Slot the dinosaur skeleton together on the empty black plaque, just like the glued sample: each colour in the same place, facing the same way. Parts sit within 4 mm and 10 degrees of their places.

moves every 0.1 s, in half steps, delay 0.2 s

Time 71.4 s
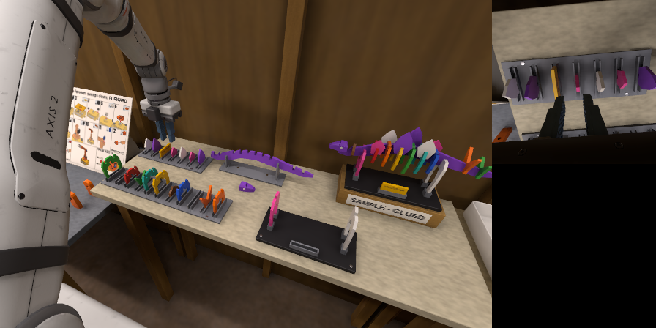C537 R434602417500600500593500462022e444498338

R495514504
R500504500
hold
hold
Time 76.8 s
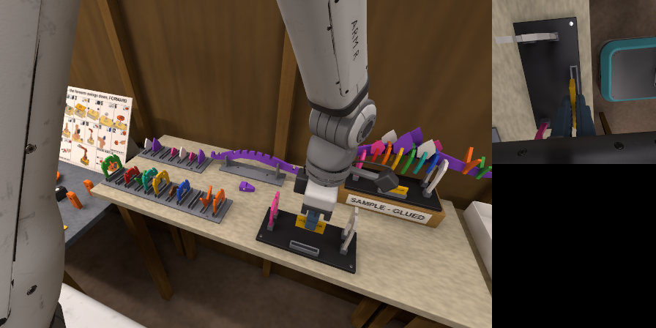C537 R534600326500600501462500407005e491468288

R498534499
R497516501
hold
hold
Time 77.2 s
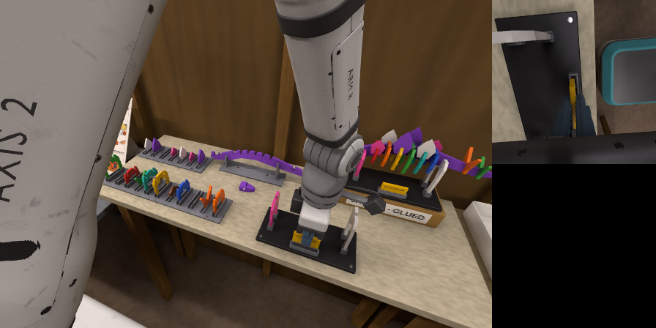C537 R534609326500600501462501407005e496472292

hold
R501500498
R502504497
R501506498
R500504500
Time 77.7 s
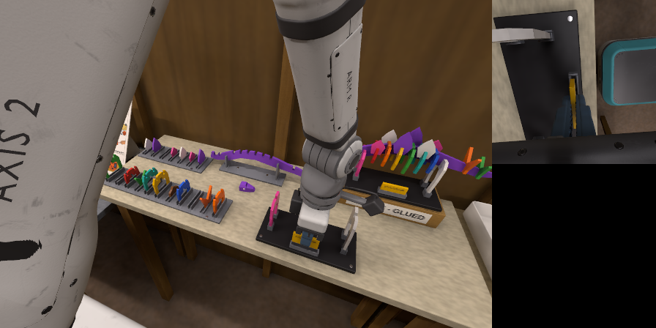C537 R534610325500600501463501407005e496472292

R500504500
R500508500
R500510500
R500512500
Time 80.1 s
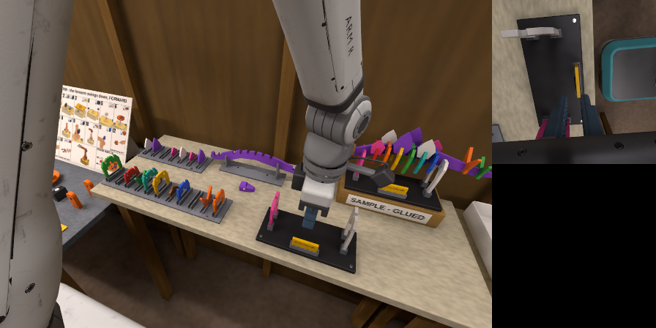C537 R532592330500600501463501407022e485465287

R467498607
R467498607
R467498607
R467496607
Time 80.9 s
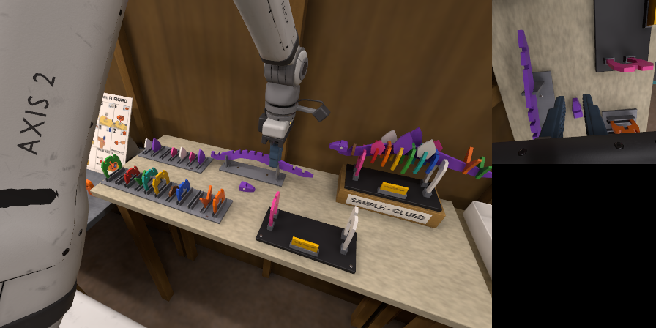C537 R518590375500600500462500407022e482476310

R480522568
R490532538
R496526514
R498514503
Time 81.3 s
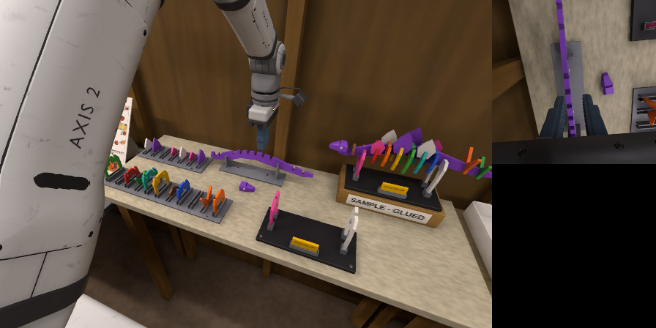C537 R512593392501600500462500408022e482484321

hold
hold
hold
R500518500
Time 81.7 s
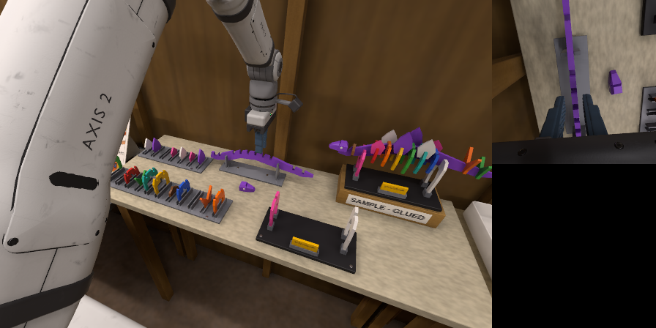C537 R512596393501600501462501408022e482484322

R497536501500498500500
R497546501
R500542500
R500524500500500500500
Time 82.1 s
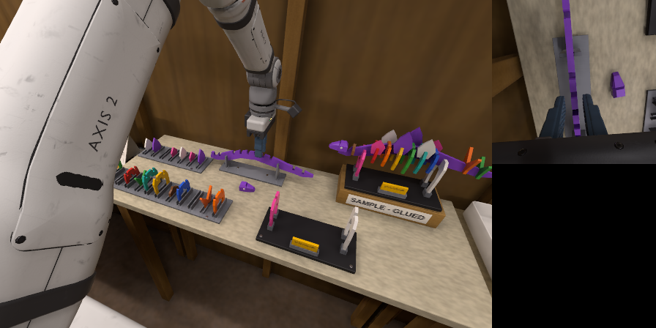C537 R512602393500600501463501407022e483487324

R500508500
R500500500
R500500500500500500478
hold
R500498500
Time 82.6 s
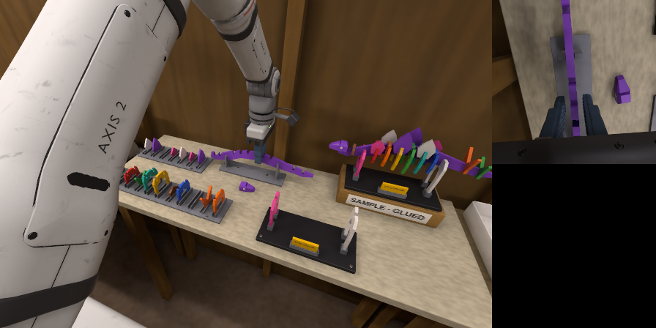C537 R512605393500600501463501407022e483489326

hold
hold
hold
hold
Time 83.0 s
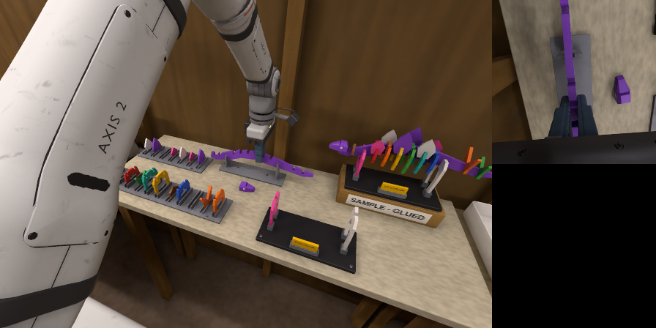C537 R512605393500600500462501407008e483489326

hold
R500478500
R501456498
R503434495
R507426485
R517434466
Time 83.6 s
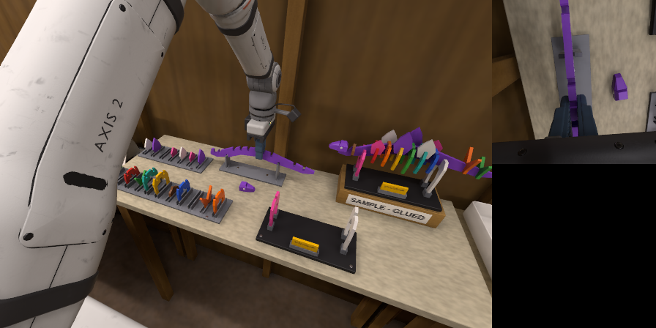C537 R512599393500600501462501407008e482485322

R528452445
R537470427
R545484415
R548490410
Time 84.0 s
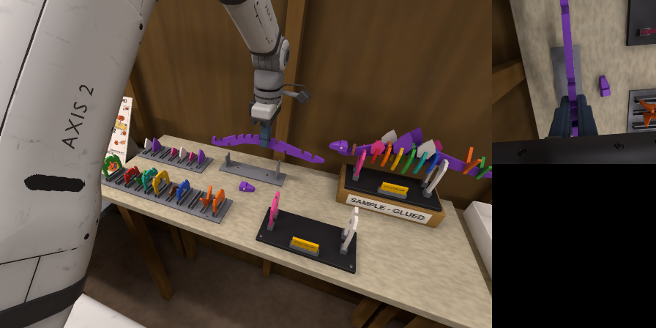C537 R517587385501600501463501407008e482477312

R548492410
R548490410
R548490410
R547490409
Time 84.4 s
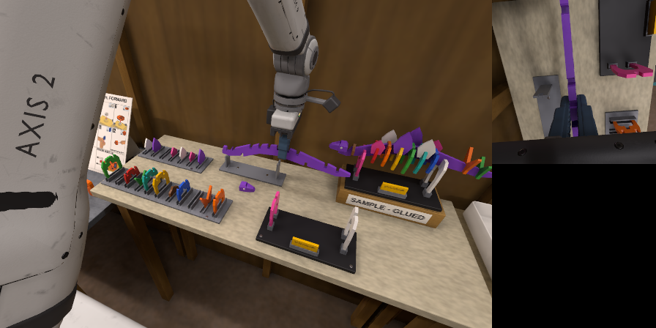C537 R527585366500600501463501407008e485471301

R547492409
R546494413
R545498419
R533508441
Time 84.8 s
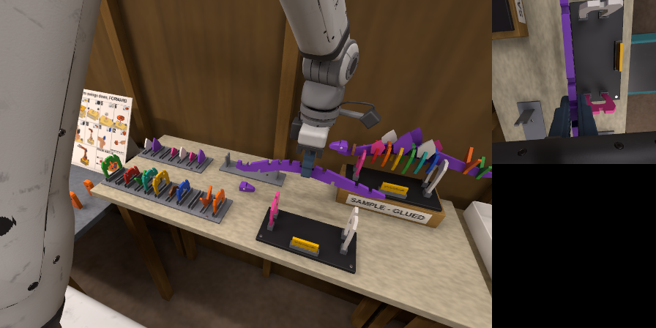C537 R537583346501600501463501407008e487467290

R519518462
R508518484500500500500
R503510495
hold
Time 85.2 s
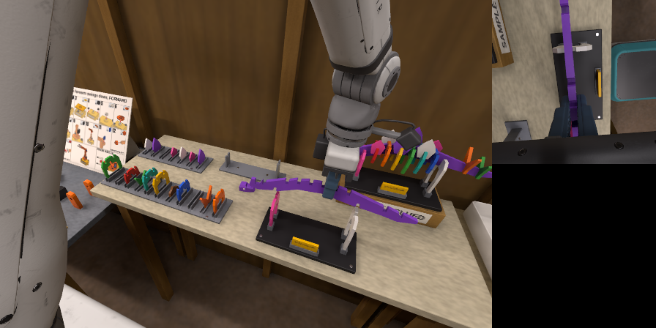C537 R543585335501600501463501407008e489467287

hold
hold
R499502502
R499508502
R500510500
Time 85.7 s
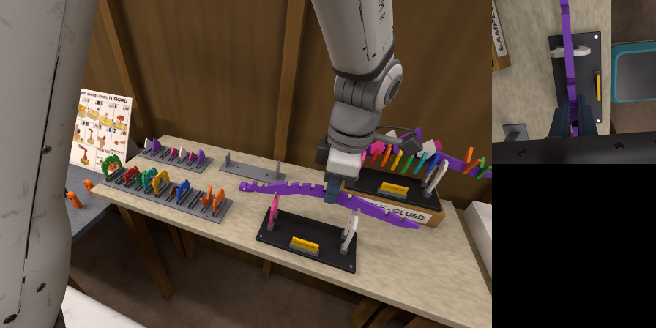C537 R544586334501600501463501407008e490467287

R500510500
R500510500
R500512500
R500512500
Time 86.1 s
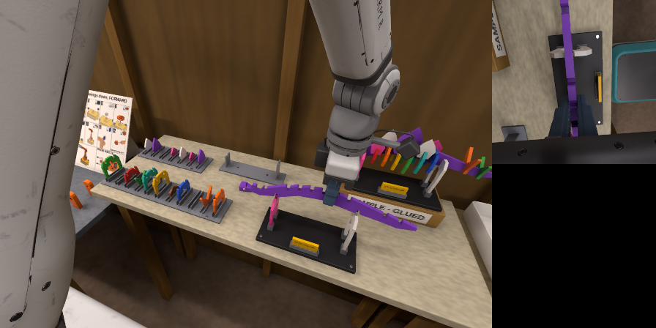C537 R544588335501600501463501407008e491468288

R500510500
R500510500
R500510500
R500510500
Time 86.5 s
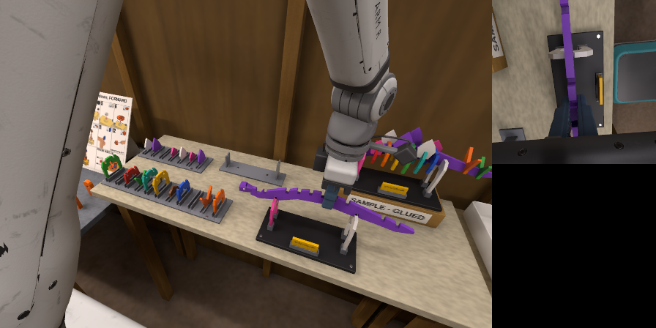C537 R544591335501600501463501407008e492469289

R500510500
R500510500
R500508500
hold
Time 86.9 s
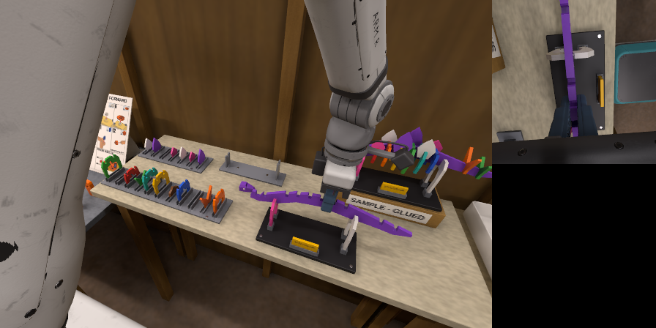C537 R544593335500600501462501407008e493470290

hold
hold
R500500500500500500514
R500500500500500500511
hold
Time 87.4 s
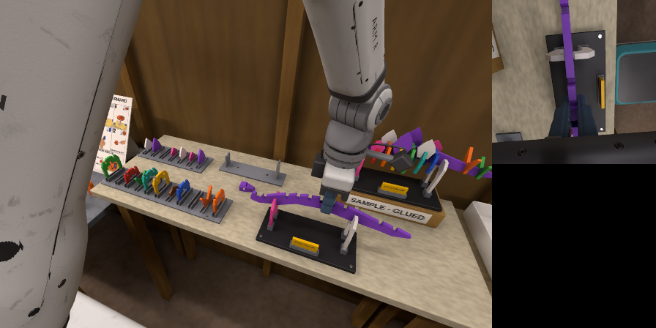C537 R544594335501600501462501407008e493470291

hold
hold
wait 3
R500472500
R500442500
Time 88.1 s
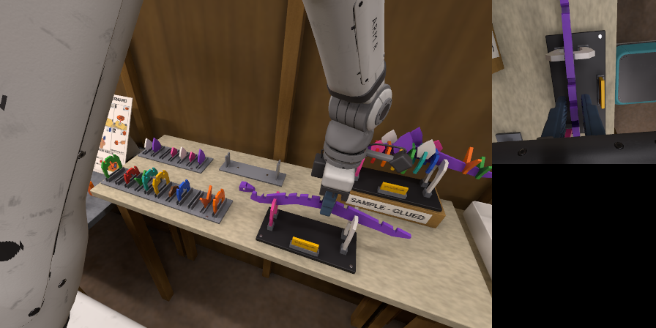C537 R544594335501600501462501407019e493470291

R494422501500498500500
R486424503500494500503
R472448511500484500500
R458476518500476500500
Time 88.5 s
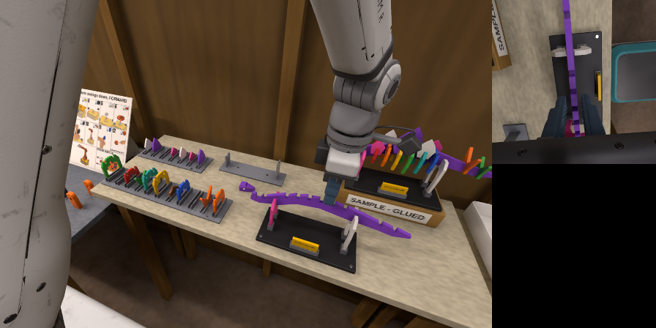C537 R543582335501600501464501407019e486465285

R443500525499470502500
R434514529499464502500
R431518530500462500500
R431518530500462500500
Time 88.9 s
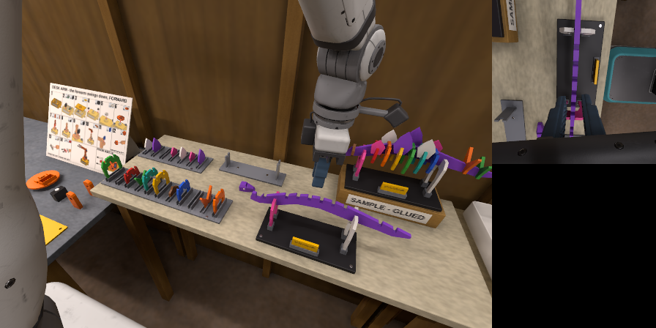C537 R533578339500600500482501402019e481463285

R431518530502464501500
R431520530502464501500
R431518530500462500500
R431518530499462502500
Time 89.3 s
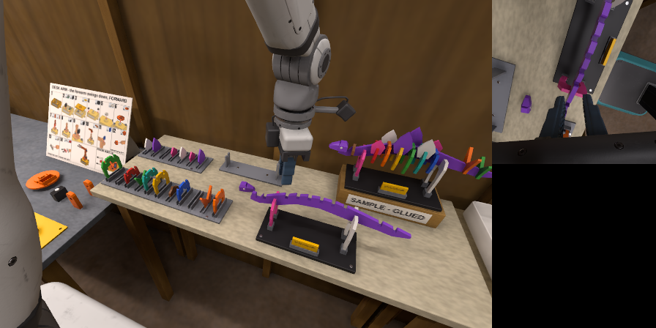C537 R518582346501600501510501400022e476463288

R431518530501464503500
R432518528502464501500
R432518528500462500500
R431518530500462500500
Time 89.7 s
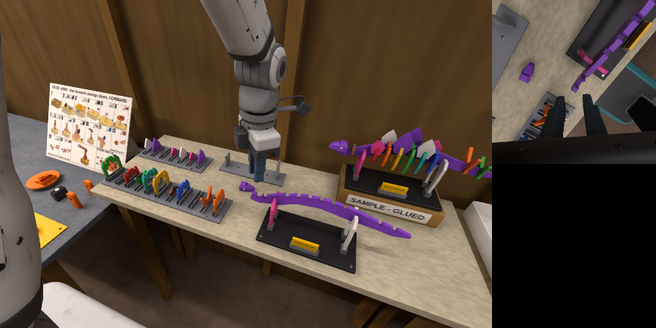C537 R503586352500600501537501407022e471463292

R432518532502464501500
R431518530502464501500
R431518530499462502500
R431518530499462502500
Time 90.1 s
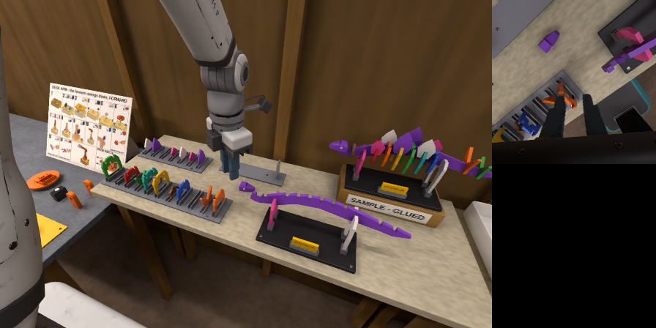C537 R488590359500600501561501421022e467465297

R433518531502464501500
R432518528502464501500
R432518528500464500500
R437522528500466500500
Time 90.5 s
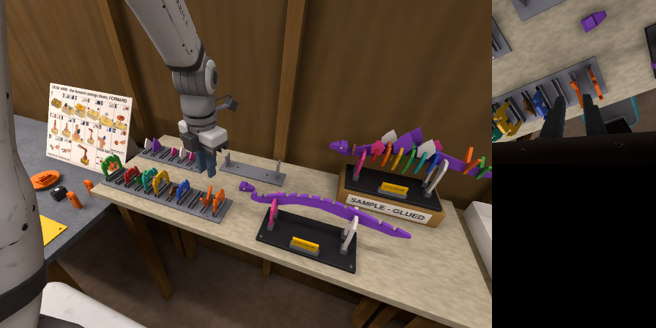C537 R473594365500600501581500441022e462467303

R453528522502474501500
R471532512501482503500
R485524505
R496512502500498500500
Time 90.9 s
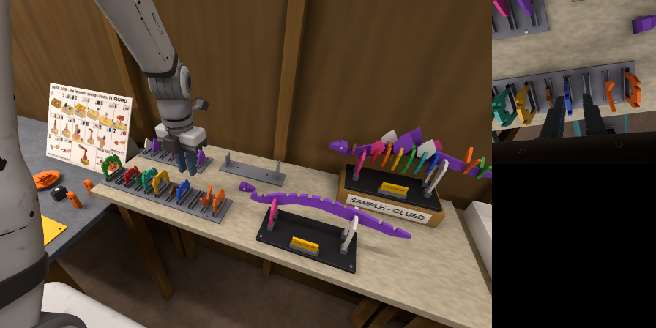C537 R461599370500600501592500460022e457470310

R500502500
hold
R500500500
hold
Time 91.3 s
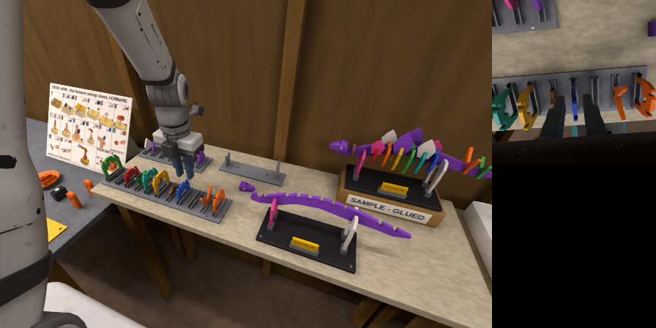C537 R460602371500600501593500462022e457471311

R500502500
R498514499
R498528499
R500538500
R500536500
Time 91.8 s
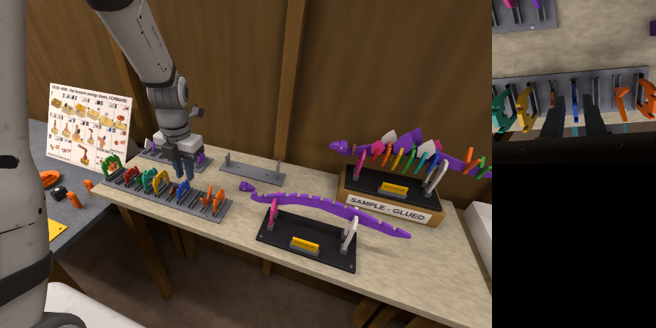C537 R460605371500600501593500462022e457473313

R501522498
hold
hold
R500500500500500500478
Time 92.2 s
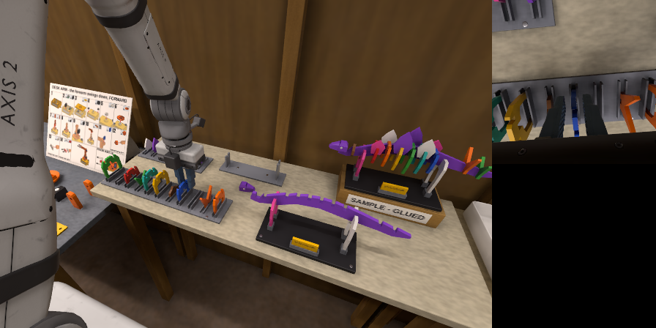C537 R460610370500600501593500462022e458475316

hold
hold
hold
hold
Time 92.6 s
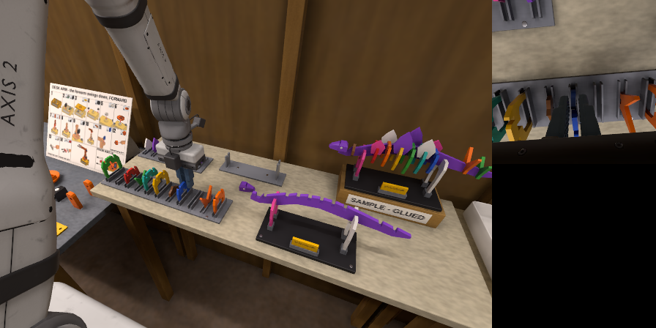C537 R460610370500600501593500462006e458475316

hold
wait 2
R500476500
R500452500
R501426498
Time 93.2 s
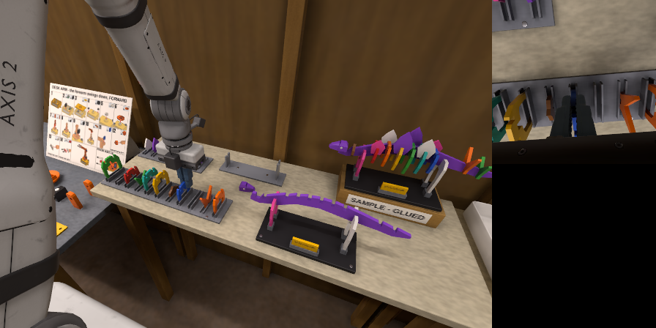C537 R460608371500600501593500462005e457474315

R504412498
R516412494
R532424487
R559450478
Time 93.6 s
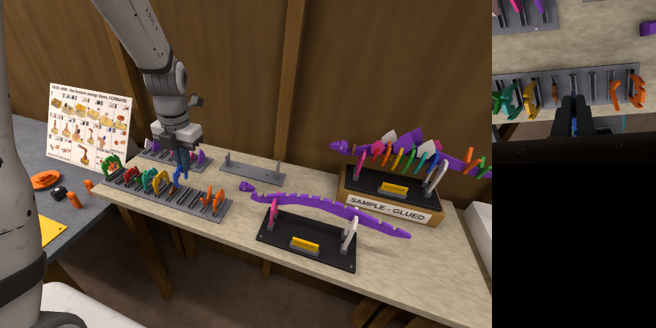C537 R462591370500600501593501462005e457467303

R580474471
R594488465
R600494462
R601496460
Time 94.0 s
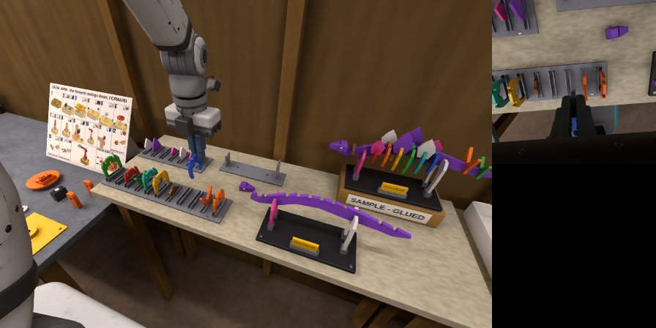C537 R477584364499600501593501462005e463463295

R601496460
R600496462
R600496462
R600498462
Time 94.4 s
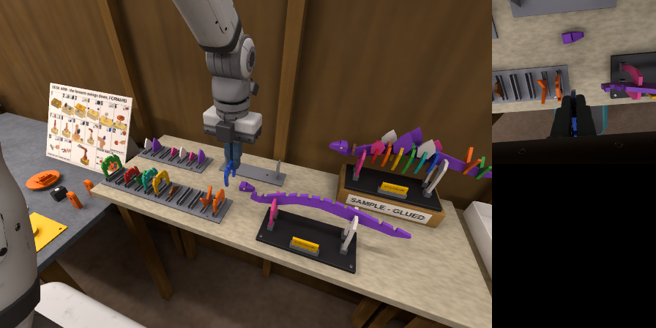C537 R499583356499600501593501462005e470463291

R601498460
R603496461
R602496463
R600496462
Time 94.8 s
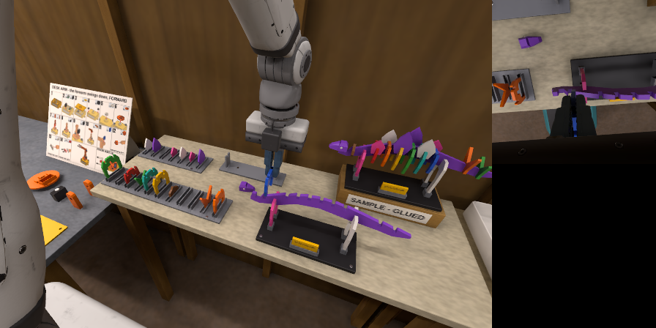C537 R521582348500600501593501462005e478464289

R600496462
R600498462
R594504465
R571512474
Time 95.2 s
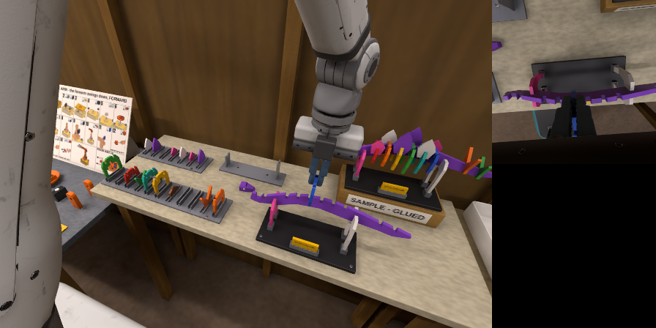C537 R542581339500600501593500462005e488467288

R543520485
R519520493
R506512499
hold
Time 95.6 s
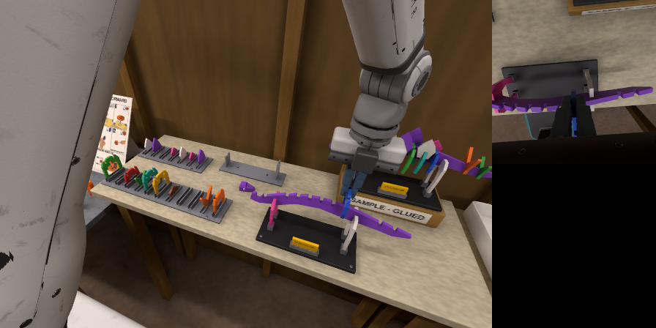C537 R553585335500600500593500462005e495470289

R500500500
hold
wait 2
R499504502
R501508503
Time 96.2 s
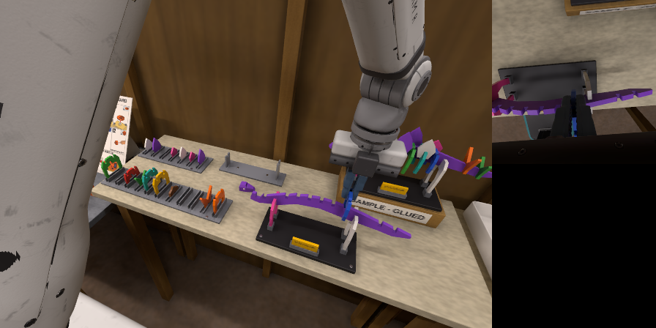C537 R553585335500600500593500462005e495470289

R502510501
R500510500
R498510499
R500510500
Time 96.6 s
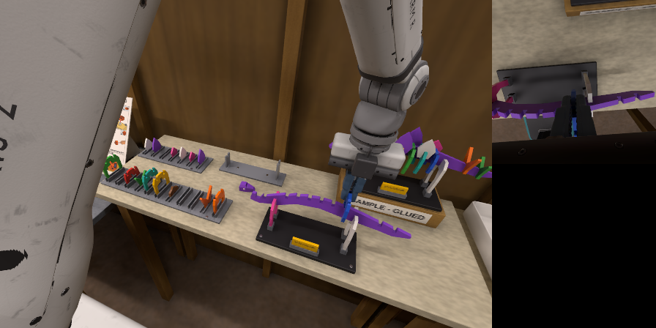C537 R554587336500600500593500462005e496471290

R502512501
R500512500
R500512500
R500510500
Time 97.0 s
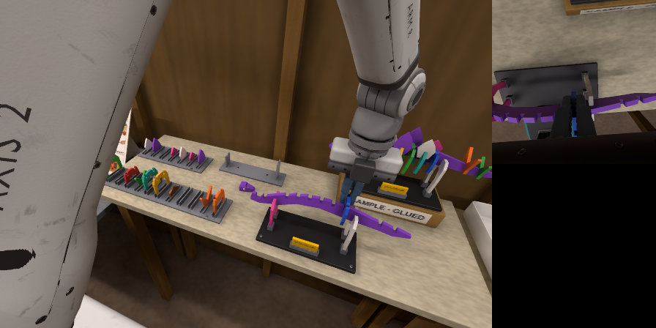C537 R554590336500600500593500462005e497472291

R500510500
R500512500
R500508500
R500504500
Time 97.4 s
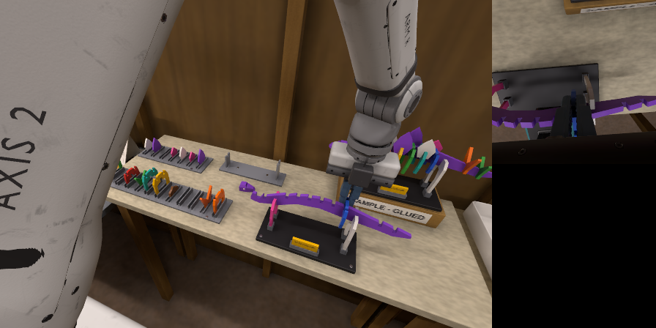C537 R554592336500600500593500462005e498473291

hold
hold
R500500500500500500514
R500500500500500500508
hold
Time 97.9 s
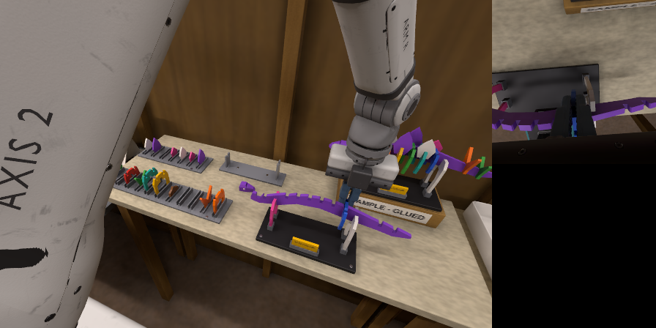C537 R554593336500600500593500462005e499473292

hold
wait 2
R500468500
R497438501500500500509
R486424503
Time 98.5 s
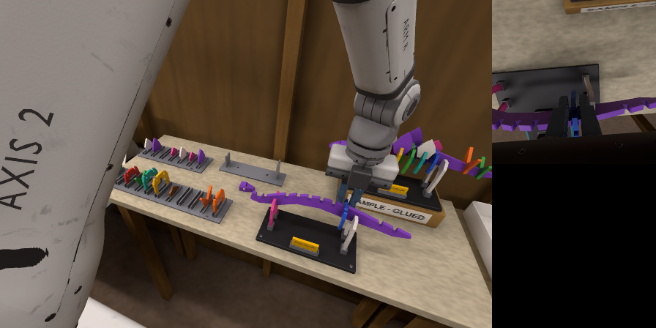C537 R554593336500600500593500462013e499473292

R472432511
R445458522
R418488531
R404506536
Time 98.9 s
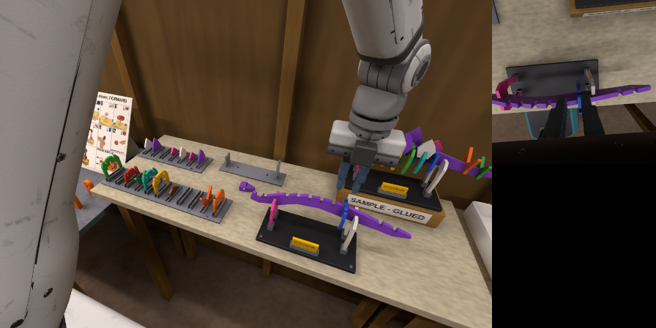C537 R549578337501600501593500462022e489466287

R399514540
R397518539
R396518540
R396516540
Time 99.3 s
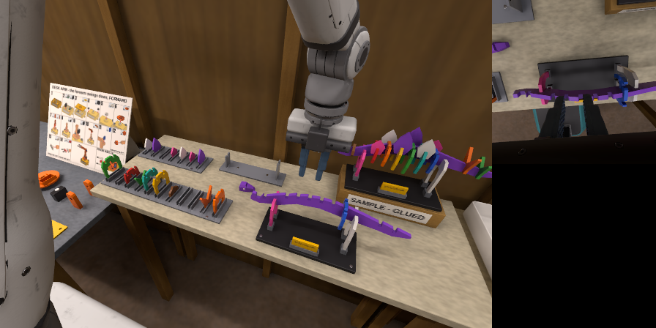C537 R529579345501600500593499462022e480464288

R396516540
R397518539
R396518540
R396518540
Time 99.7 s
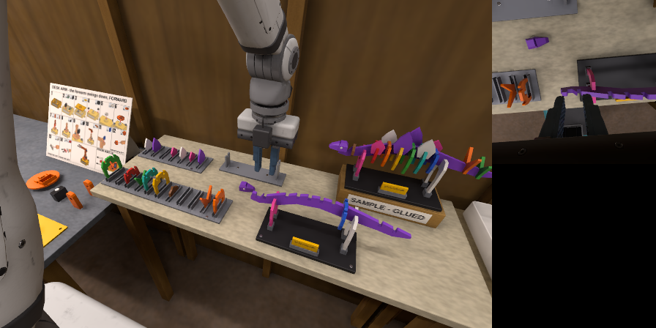C537 R506583354501600500593499462022e472463292

R396516540
R396516540
R396518540
R396518540
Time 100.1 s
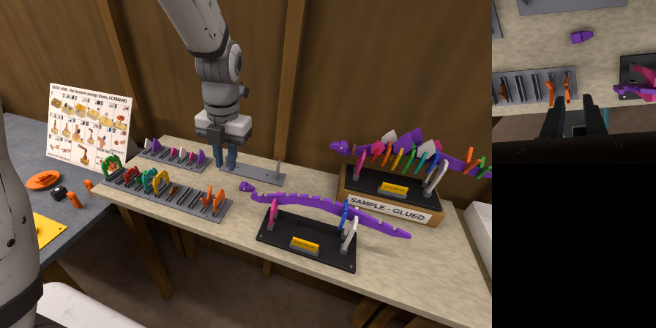C537 R483587362501600500593500462022e464464297

R397518543
R397518543
R395518542
R396518540
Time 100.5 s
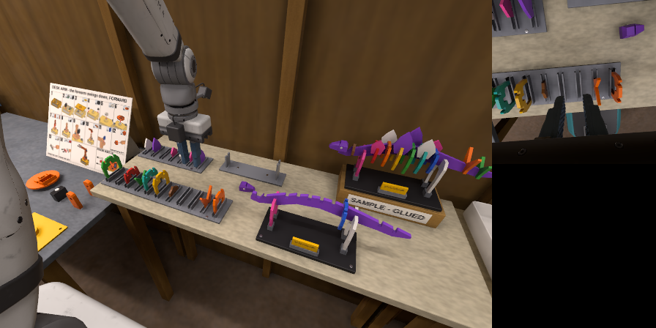C537 R461590371500600500593500462022e456468305

R403520537
R426528531
R451532521
R476524511
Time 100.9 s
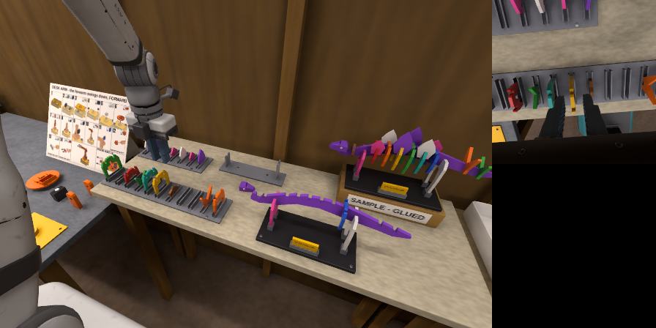C537 R440595379500600500593500462022e447472312

R493512503
R500504500
hold
hold
